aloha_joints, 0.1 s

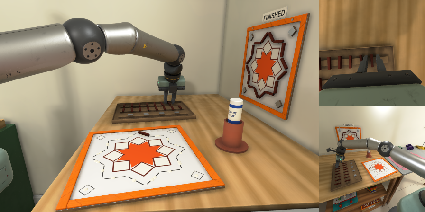R joints -34 71 28 34 -7 63 -53, 577 571 807, -4 40 -91, 99 10 0, 24. Torso joints 402. Base. Camera 492 -230 1024, 5 96 -29, 100 -5 -1
[-0.589, 1.231, 0.480, 0.596, -0.123, 1.104, -0.926, 0.22, 0.402, 0.000, 0.000, 0.000]

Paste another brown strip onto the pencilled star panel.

[-0.589, 1.231, 0.480, 0.598, -0.123, 1.101, -0.926, 0.06, 0.402, 0.000, 0.000, 0.000]
